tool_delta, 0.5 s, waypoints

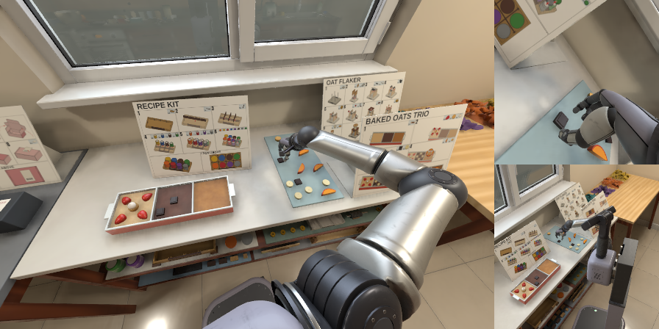R 154 515 497, 0 100 0, -29 0 96, 22, tips 13 15 104, 12 64 106, 5 37 62, -8 34 55. Base. Head -26 49. Camera 567, 0 76 65, 100 0 0

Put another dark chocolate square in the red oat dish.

R501508530499500500499t500500500i500500500m500500499r500500500
